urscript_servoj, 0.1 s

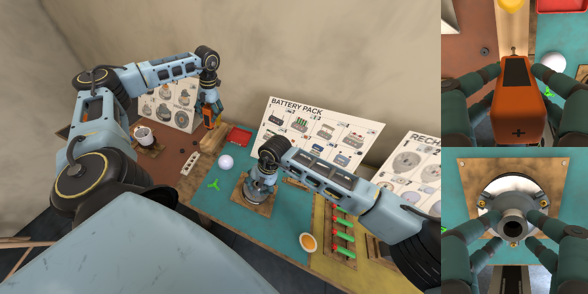R joints 77 -3 -96 80 -102 83 -21, 387 101 87, 0 1 -100, 27 -96 -1, 28, tips 19 -23 131, 19 21 131, -19 21 131, -19 -23 131. L joints 98 74 -95 92 -87 94 -59, 458 425 215, -3 0 -100, 23 -97 -1, 32, tips 19 25 130, 19 -22 129, -19 -24 130, -19 28 131. Torso joints 724. Base. Head 41 50. Camera 103 45 618, 48 43 -77, 66 -75 0
servoj([1.3465, -0.0549, -1.6669, 1.4021, -1.7792, 1.4505, -0.3592]) # right
rq_move(192) # right
set_thumb([0.019, -0.023, 0.131]) # right
set_index([0.019, 0.021, 0.131]) # right
set_middle([-0.019, 0.021, 0.131]) # right
set_ring([-0.019, -0.023, 0.131]) # right
servoj([1.7051, 1.2974, -1.6661, 1.6004, -1.5225, 1.6361, -1.0377]) # left
rq_move(183) # left
set_thumb([0.019, 0.025, 0.130]) # left
set_index([0.019, -0.022, 0.129]) # left
set_middle([-0.019, -0.024, 0.130]) # left
set_ring([-0.019, 0.028, 0.131]) # left
set_torso([0.724])
set_base([0.000, 0.000, 0.0000])
set_head([0.7232, 0.8784])

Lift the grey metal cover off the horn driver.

servoj([1.3518, -0.0453, -1.6636, 1.4203, -1.7790, 1.4529, -0.3511]) # right
rq_move(208) # right
set_thumb([0.019, -0.022, 0.131]) # right
set_index([0.019, 0.015, 0.131]) # right
set_middle([-0.019, 0.015, 0.131]) # right
set_ring([-0.019, -0.017, 0.131]) # right
servoj([1.7198, 1.2991, -1.6397, 1.6075, -1.5197, 1.6652, -1.0309]) # left
rq_move(212) # left
set_thumb([0.018, 0.025, 0.130]) # left
set_index([0.019, -0.024, 0.130]) # left
set_middle([-0.019, -0.025, 0.131]) # left
set_ring([-0.019, 0.027, 0.131]) # left
set_torso([0.723])
set_head([0.7210, 0.8787])
